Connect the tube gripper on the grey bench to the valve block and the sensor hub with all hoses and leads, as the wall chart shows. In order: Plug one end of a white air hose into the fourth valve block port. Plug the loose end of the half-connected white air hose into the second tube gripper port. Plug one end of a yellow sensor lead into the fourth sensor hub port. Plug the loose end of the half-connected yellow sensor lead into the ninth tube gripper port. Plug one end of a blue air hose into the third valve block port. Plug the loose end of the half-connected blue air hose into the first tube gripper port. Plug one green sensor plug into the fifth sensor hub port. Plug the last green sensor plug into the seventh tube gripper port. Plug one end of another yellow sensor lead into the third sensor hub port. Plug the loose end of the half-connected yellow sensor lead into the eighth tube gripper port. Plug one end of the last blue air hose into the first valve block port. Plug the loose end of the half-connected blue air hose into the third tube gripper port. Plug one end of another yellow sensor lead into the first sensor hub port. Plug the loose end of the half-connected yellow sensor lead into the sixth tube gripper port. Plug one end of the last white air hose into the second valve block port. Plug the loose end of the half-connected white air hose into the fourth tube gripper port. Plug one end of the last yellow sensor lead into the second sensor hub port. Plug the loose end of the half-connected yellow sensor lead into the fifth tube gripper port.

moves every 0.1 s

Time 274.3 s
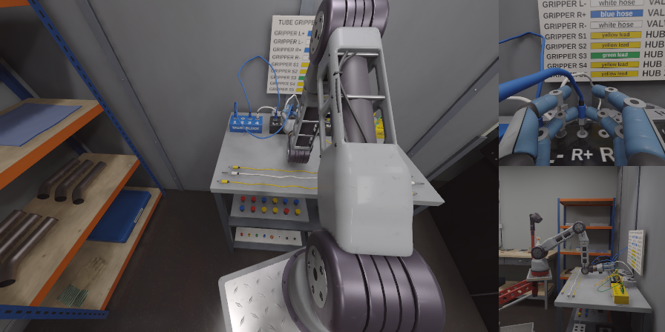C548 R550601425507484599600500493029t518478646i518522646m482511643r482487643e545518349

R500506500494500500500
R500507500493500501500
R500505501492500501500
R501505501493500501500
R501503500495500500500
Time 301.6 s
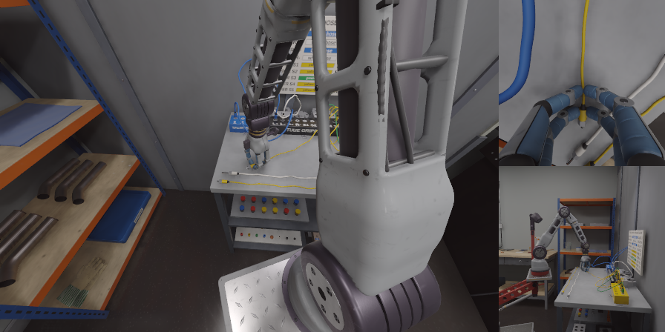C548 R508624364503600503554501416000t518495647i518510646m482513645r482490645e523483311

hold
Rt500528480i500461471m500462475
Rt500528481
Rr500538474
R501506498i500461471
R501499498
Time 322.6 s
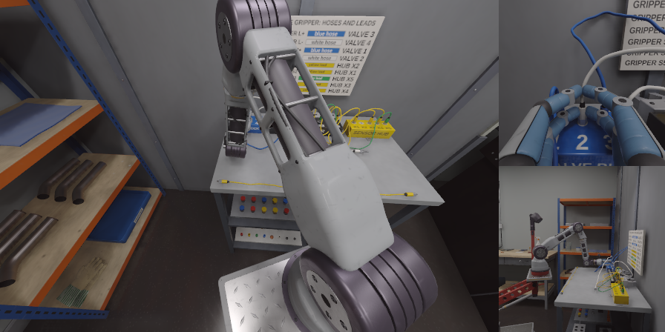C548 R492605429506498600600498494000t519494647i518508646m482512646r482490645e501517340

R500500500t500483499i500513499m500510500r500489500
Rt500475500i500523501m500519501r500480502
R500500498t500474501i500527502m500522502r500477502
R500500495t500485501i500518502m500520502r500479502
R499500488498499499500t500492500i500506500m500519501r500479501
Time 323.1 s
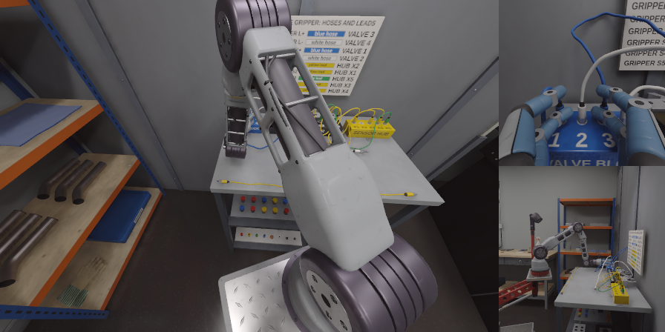C548 R492605428506498600600498493047t519468646i518531646m482523645r482476645e501516339

R499499478496499499500m500518501r500481501
R500494464495502503500m500514501r500486500
R503490456494507510500t500504499i500494499m500493499r500507499
R509487457494514520500t500516497i500480495m500472495r500528495
R515486463496521529500t500527492i500465487m500456486r500544487
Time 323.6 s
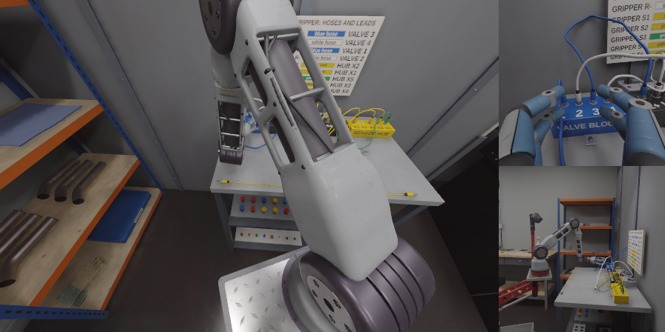C548 R494602411514508599598510485039t519470645i518526645m482530645r482469645e498505328

R519487469498525533500t500498501i500505501m500505501r500495501
R522488475500527533500i500517505m500516505r500484505
R525490479503528532500t500492505i500516507m500516507r500485507
R526491481505528531500t500498501i500507502m500505501r500496501
R527492483506528531500t500498500i500504500m500504500r500497500
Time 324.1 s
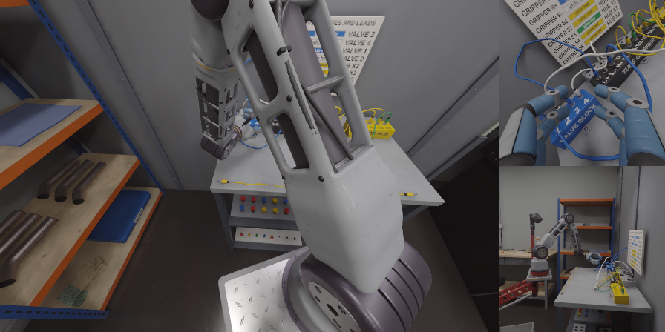C548 R506597397548523585562559448037t519473647i518527647m482527647r482473647e498494315

R528492485506529531500i500505500
R529494486507529530500
R530494486509530529500
R530495487510530528500t500499500
R531495488510530527500
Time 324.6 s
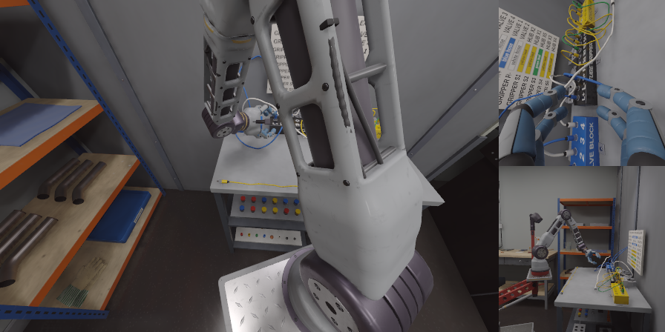C548 R522594389568544559494583445046t519469646i518531647m482531646r482469647e507486309

R531496488510530525500
R531496489510531524500
R532497489511532524500
R533498489512533523500
R533499489512533522500
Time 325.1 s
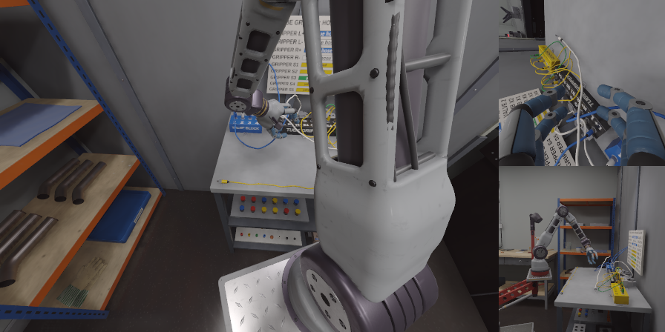C548 R538593382569566531436575482046t519469646i518531647m482531646r482469647e520481305

R533499489512533520500
R534500489512534519500
R534500489512535519500
R534501489511535518500
R534501489511535517500
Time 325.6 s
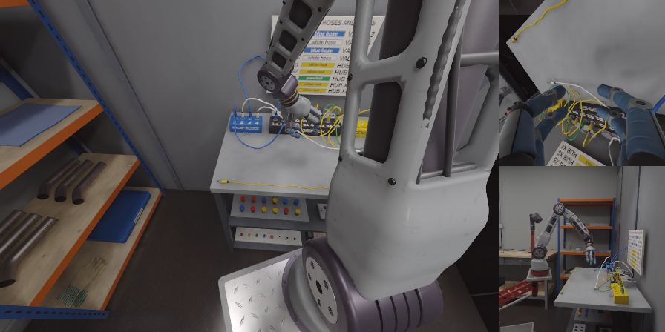C548 R554593376555583509422547542046t519469646i518531647m482531646r482469647e532477302

R535503489511536515500
R536503489512536514500
R535505489511537514500
R535506489511537514500
R535507489510537513500
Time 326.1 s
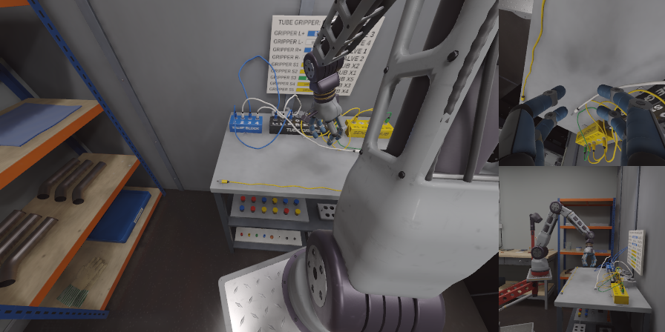C548 R572596370533595498459516590046t519469646i518531647m482531646r482469647e544476299

R536507489510538512500
R535509490510538511500
R535511490509538511500
R534514490508538511500
R533516491507538510500
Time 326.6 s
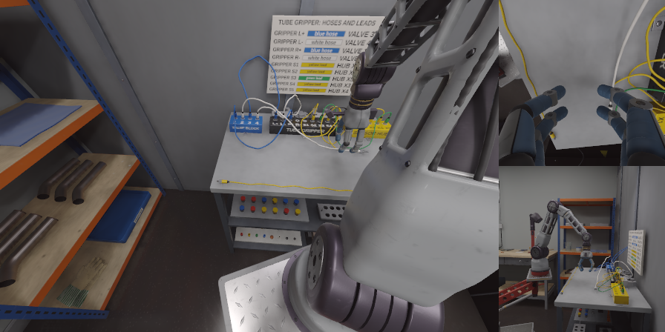C548 R589601365511599499525498597046t519469646i518531647m482531646r482469647e556477299

R527518493506534509500
R522519496504528508500
R515519499502519506500
R509518501500511504500
R504512501500505502500
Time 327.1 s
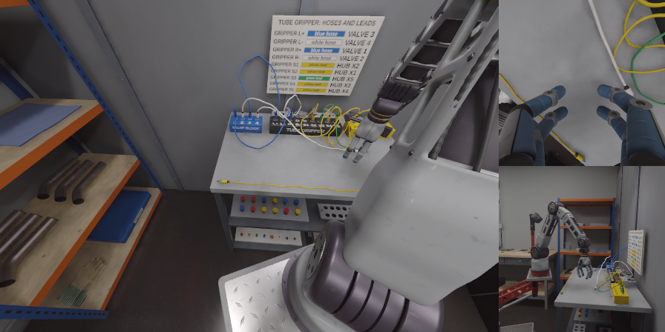C548 R599611363498600502564499577046t519469646i518531647m482531646r482469647e566481304

R502505500
hold
hold
R506490509500493500500t500501500i500498500m500499500r500502500
R513482520499486500500t500505500i500495500m500495500r500505500
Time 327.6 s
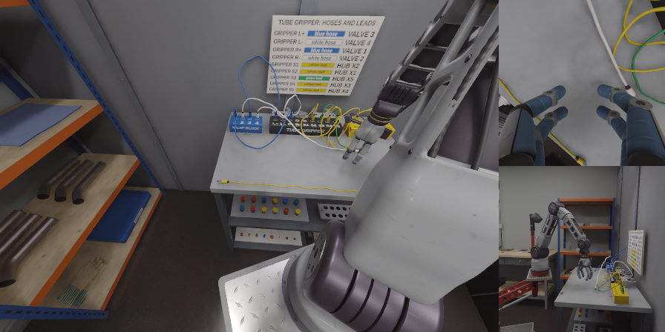C548 R600611364498600503563499578046t519469646i518531647m482531646r482469647e567482304

R521482532499476500500
R524490537499469500500t500505500i500495500m500495500r500505500
R523500534500468500500t500503499i500495499m500495499r500506499
R517509527500473500500t500511497i500484495m500485495r500516495
R511516517500481500500t500501500i500498500m500499500r500502500
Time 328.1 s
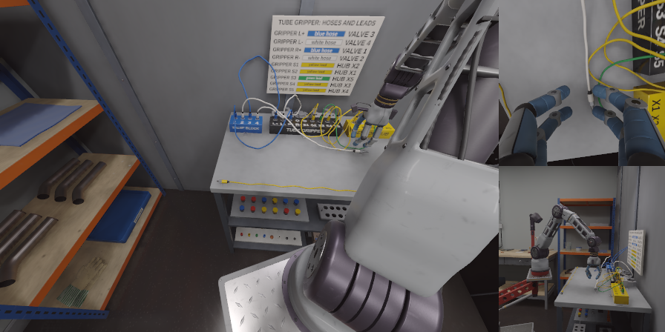C548 R610607380496600500520501598028t519477645i518521645m482522645r482479645e573489314

R506518510500488499500i500503501r500496501
R503512504500494499500m500507503
hold
hold
hold
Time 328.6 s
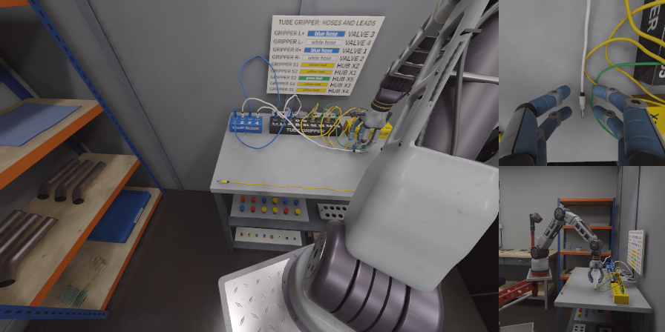C548 R612612383497600500509501600032t519476646i518524646m482524647r482476646e575493318

R500509499501500500500t500501500i500499500m500498500r500501500
R500518498t500504500i500496500m500495500r500504500
R500523499501501501500m500495500
R500522500t500504501i500496501m500495500r500504501
R500518500t500501500i500499500m500499499r500501500
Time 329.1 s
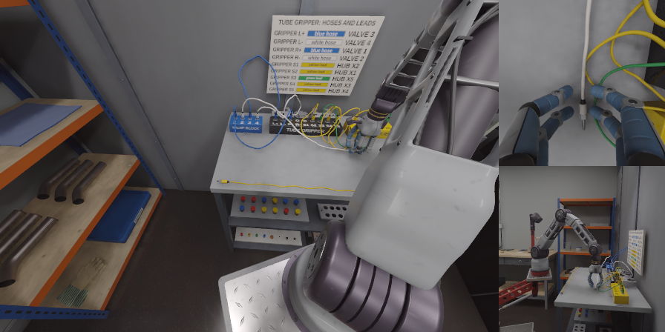C548 R612622382496600501509500600024t519480647i518520647m482519647r482479647e577496320

R500514500t500507498i500489497m500488496r500511497
R500510500t500502500i500498500m500499500r500502500
R500508500t500504499i500494499m500495499r500506499
R500507499t500510496i500485495m500487495r500514494
Rt500499500i500502502m500504501r500497501
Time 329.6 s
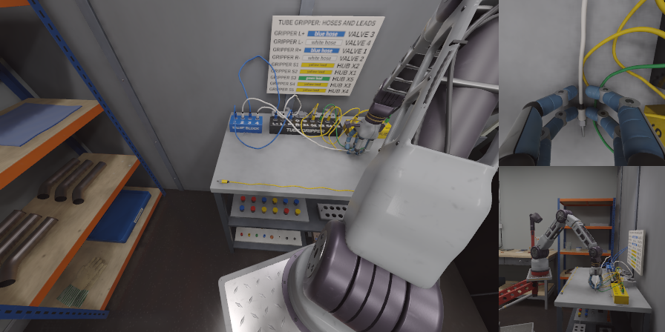C548 R612624383496600502510499600005t519489644i518510643m482512644r482487644e578498322

R499506498t500496502i500505504r500495503
Rt500493503i500511505m500508503r500493503
Ri500512505m500507503r500493503
Ri500513505r500492503
Rt500497501i500514505m500506503r500492503
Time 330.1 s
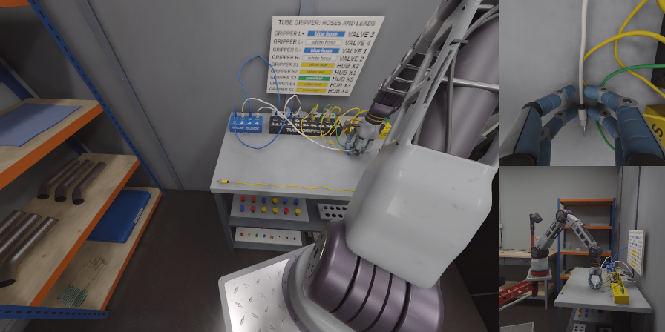C548 R612624383496600501509499600012t519483646i518511644m482516646r482485645e578497322

Rt500501501i500506504m500502502r500497503
Rt500504500i500500502m500497501r500502501
Rt500505500m500496501r500503501
Rt500506499i500498501m500495500r500504500
Rt500505500m500495500r500504501
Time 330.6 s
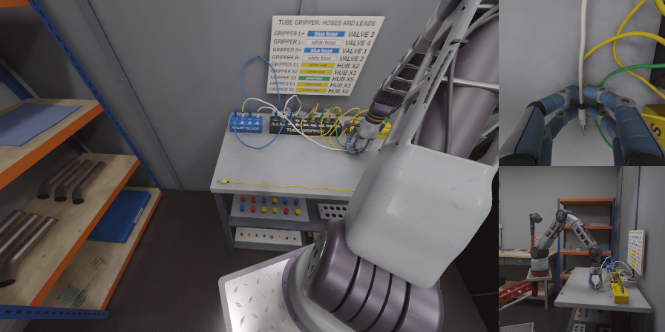C548 R612624383497600502509499600005t519489646i518510645m482514647r482487646e578497322

Rt500505500i500498501m500499500r500499500
Rt500504500r500499500
Rt500505500i500500501
Rt500506499i500502501
Rt500502499
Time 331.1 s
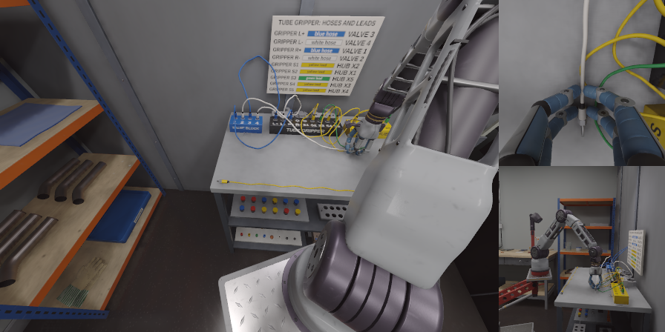C548 R612624383496600502509499600002t519492647i518510646m482514647r482486646e578497322

Rt500513493i500484493m500481492r500517493
Rt500524486i500469482m500466481r500532482
Rt500531480i500460473m500458472r500540473
hold
Rm500460473
Ri500462474
hold
R499505499
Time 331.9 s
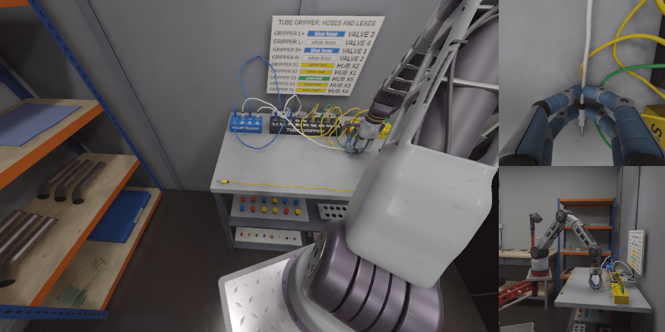C548 R612624383496600502509499600000t519493646i518509645m482511645r482489645e578497322

R499498499
R499489499
R496476500502499498500m500461473
R491465501504498497500
R485454502506498496500
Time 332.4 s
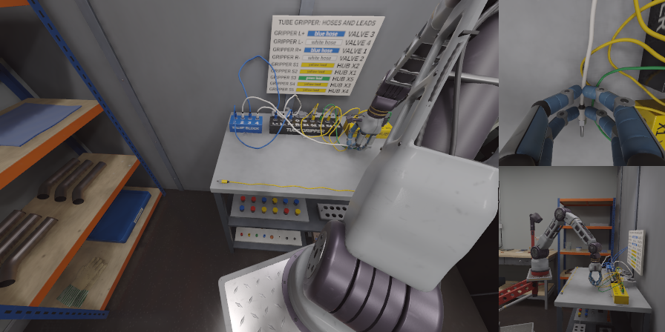C548 R610615383498600504508496600000t519493646i518508645m482511645r482489645e574492317

R480447504509499495500
R475443506515504493500
R472447508520510493500
R471452509523514494500
R470458510525515496500
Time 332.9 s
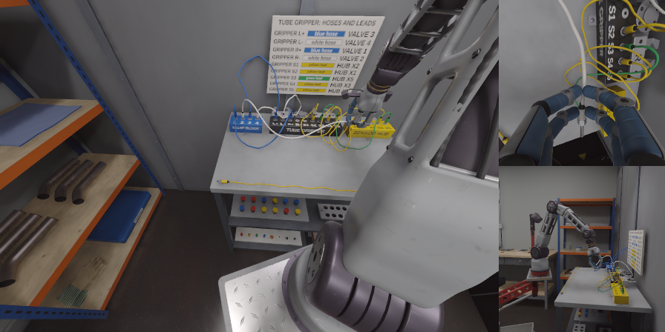C548 R598589387512595531517468593000t519493646i518509645m482511645r482489645e558476297

R471463511526515499500
R472469512527515502500
R474475513526514505500
R476479513526513507500
R477483513526512510500t500529480
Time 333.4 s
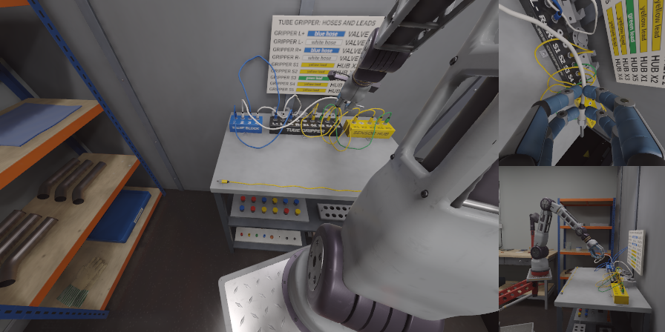C548 R585573394521573565540433562000t519494646i518509645m482511645r482489645e547470281

R476486514526511512500
R475489515525509515500
R477493515525508517500
R479496515524507519500
R480498516523506520500
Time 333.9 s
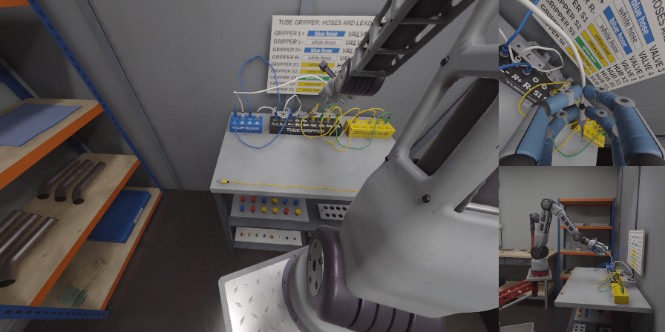C548 R574567402520544588567429521000t519494646i518509645m482511645r482489645e546471283

R482501516522505521500i500461473
R483504517522504522500
R485508517521502523500
R486511517520500524500
R487514518519499525500
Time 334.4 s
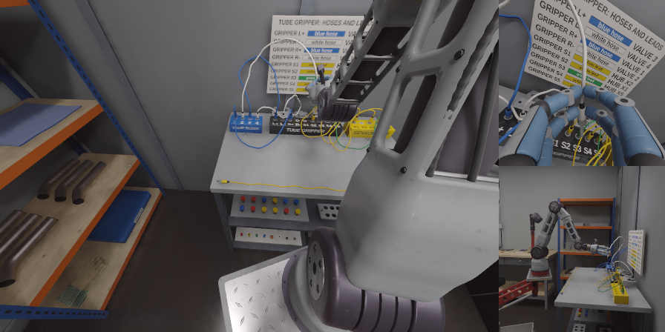C548 R565568411514516598591459494000t519494646i518509645m482511645r482489645e548477302

R488519519519498525500
R489527521518497525500
R490534521515496523500
R493538520508497515500
R496538516501498506500
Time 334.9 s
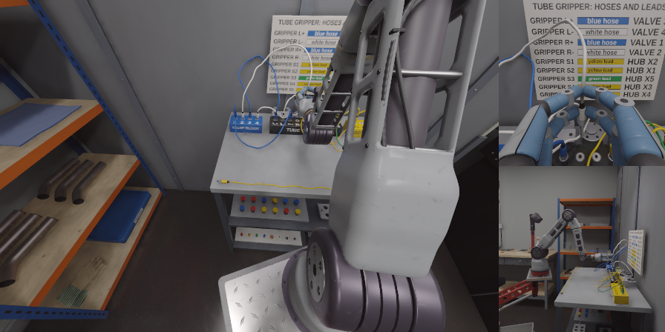C548 R559581421508494600600499492000t518494646i518509645m482511645r482489645e550495329

R498532511498499501500
R499524507497500500500
R500513503
R500505501
R501501500500500500500
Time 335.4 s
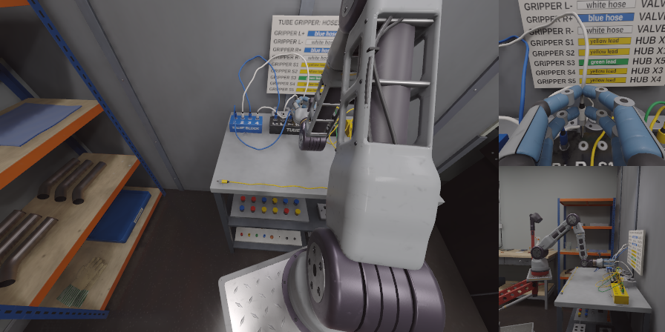C548 R559592424507497600600500493000t518494646i518509645m482511645r482489645e551502337

hold
R500500500
hold
hold
hold
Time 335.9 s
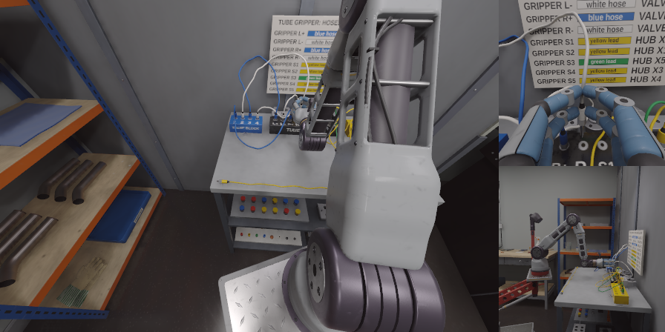C548 R559592424507497600600500493000t518494646i518509645m482511645r482489645e551502337

R500502501500500499500
R501505502500500498500
R501510501500500498500
R500513500
R500512500
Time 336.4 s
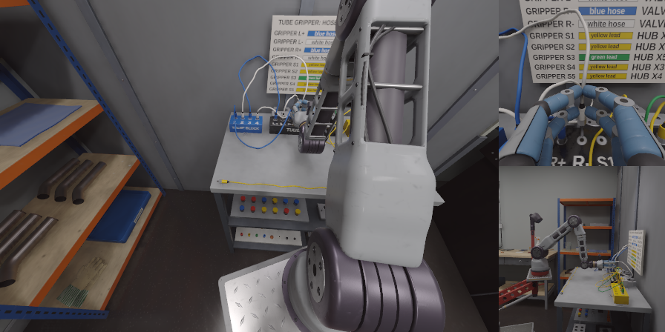C548 R559596425507497600600498493000t518494646i518509645m482511645r482489645e551505339

R500509501
R500508500
R500508500
R500506500
hold
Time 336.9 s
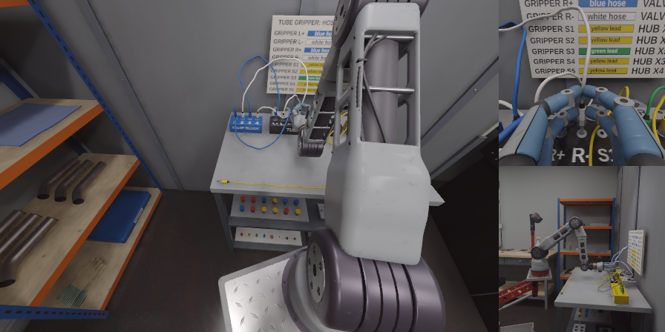C548 R559600425507497600600498493000t518494646i518508645m482511645r482489645e552509342

hold
hold
R500506500
R500511500
R500515500
R500517500
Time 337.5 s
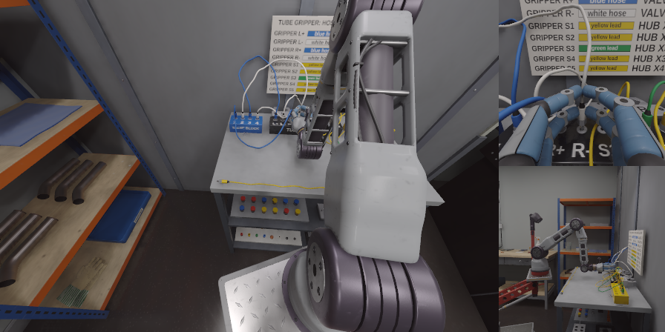C548 R559602425507496600600498493000t518494646i518508645m482511645r482489645e552512344

R500517500
R500519501
R500519501
R500515501
R500515501
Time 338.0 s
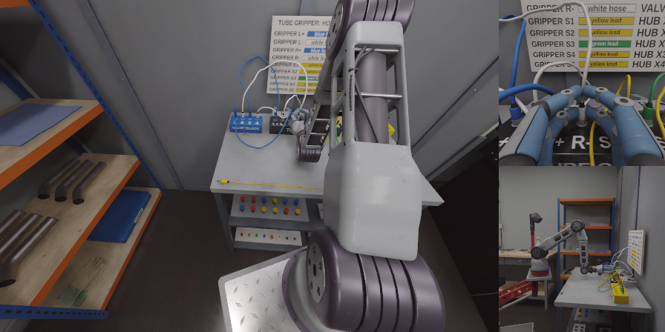C548 R559605425507495600600498493000t518494646i518509645m482511645r482489645e552515347

hold
R500510501
R500506501
R500502501
R500499501
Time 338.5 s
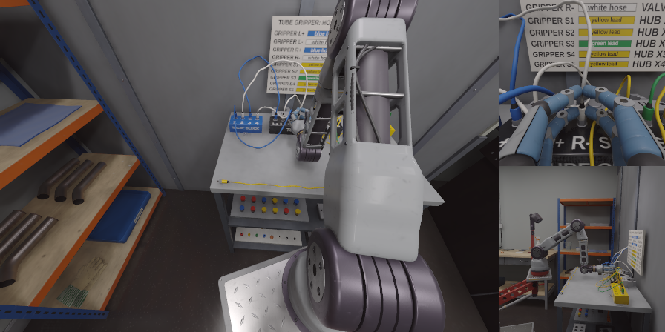C548 R559605424507496600600498493000t518494646i518508645m482511645r482489645e552514346

R500499501
R500499501
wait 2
R500500501t500525484i500466477m500465477r500535478
R500500500t500509493i500484490m500482490r500518490
Rt500489500i500507500m500505500r500495500
R500500499t500482500i500516501m500514501r500487501
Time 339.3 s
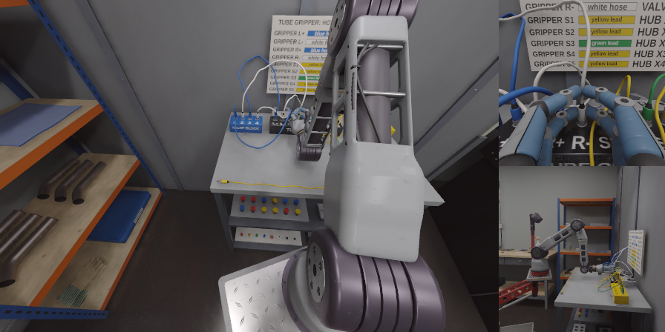C548 R559605424507497600600498493001t518491645i518508644m482512645r482487645e552513345

R500500498t500481501i500519502m500515501r500485501
R500500495t500489501i500514502m500512501r500488502
R499499487498500500500t500497501i500505501m500504501r500491502
R499497478495500500500t500501500r500493501
R501492469490501493500i500499500m500499500r500499500
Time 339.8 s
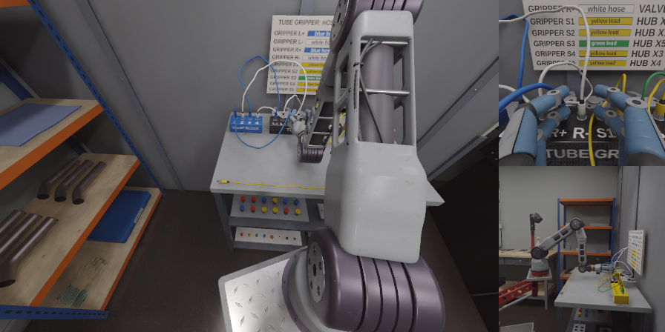C548 R559604419507500600600498493035t518474647i518526647m482526647r482472647e552510343

R505489464484501484500t500501500r500502500
R510485463479501476500r500503500
R516484465476499470500
R521484466475497467500
R527486466475496467500r500501500
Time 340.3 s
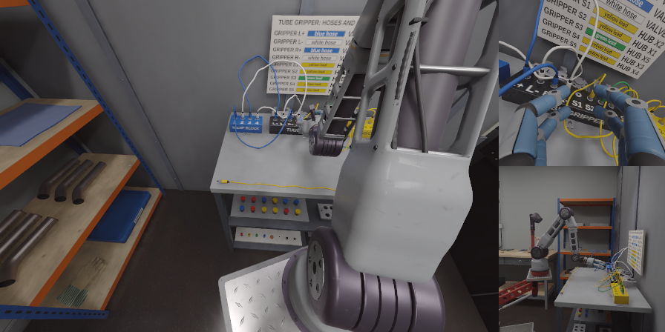C548 R565598401513531594589455502034t518475647i518525647m482525647r482474647e552487319

R532487465474494469500
R536489464472493470500
R542491461470492472500
R545494460469491474500
R544495462471491480500
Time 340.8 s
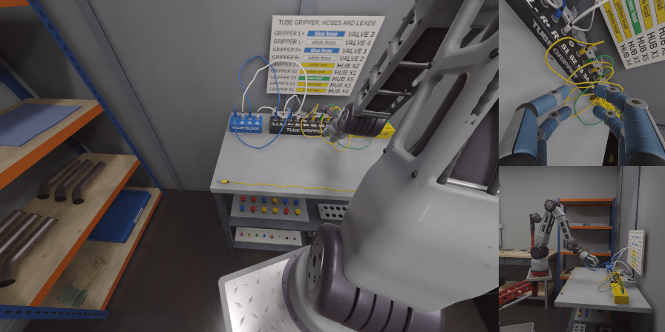C548 R584594381526563574553427543034t518475647i518525647m482525647r482475647e551473290

R539498466474491486500
R540501467476491489500
R546504463473490491500
R550506459472489494500
R550508458473489499500
